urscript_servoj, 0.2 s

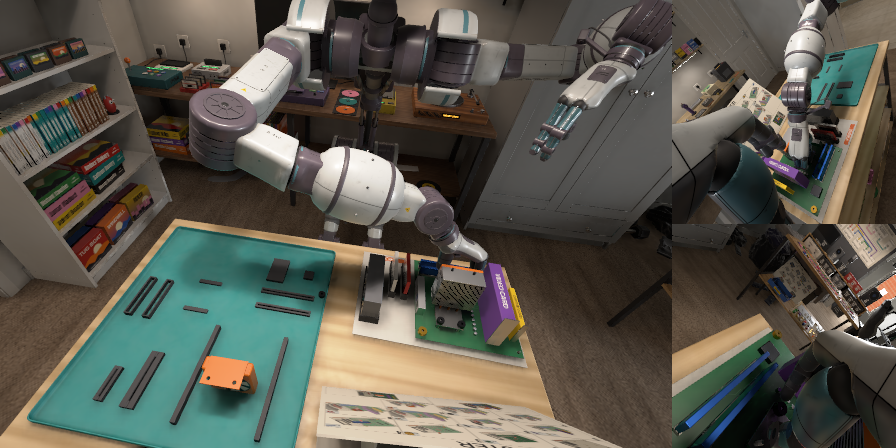R joints 109 10 -108 106 66 -34 -1, 517 287 62, 23 8 -97, -22 97 3, 16, tips 22 33 153, 23 84 155, 9 54 93. L joints 121 119 -71 139 119 -74 -17, 331 429 385, 0 0 -100, -77 64 0, 119, tips 21 12 152, 34 -127 155, 9 -129 155. Torso joints 477. Base. Camera 1056 16 694, -74 -7 -67, -15 99 7
servoj([1.8990, 0.1717, -1.8875, 1.8426, 1.1553, -0.5924, -0.0104]) # right
rq_move(220) # right
set_thumb([0.022, 0.033, 0.153]) # right
set_index([0.023, 0.084, 0.155]) # right
set_middle([0.009, 0.054, 0.093]) # right
servoj([2.1096, 2.0702, -1.2311, 2.4226, 2.0714, -1.2916, -0.2946]) # left
rq_move(0) # left
set_thumb([0.021, 0.012, 0.152]) # left
set_index([0.034, -0.127, 0.155]) # left
set_middle([0.009, -0.129, 0.155]) # left
set_torso([0.477])
set_base([0.000, 0.000, 0.0000])

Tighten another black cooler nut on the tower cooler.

servoj([1.9342, 0.1601, -1.9223, 1.7999, 1.4008, -0.5246, -0.3168]) # right
rq_move(221) # right
set_thumb([0.021, 0.033, 0.153]) # right
set_index([0.023, 0.083, 0.155]) # right
set_middle([0.009, 0.055, 0.093]) # right
set_thumb([0.022, 0.012, 0.153]) # left
set_index([0.034, -0.128, 0.155]) # left
set_base([0.000, 0.000, -0.0001])
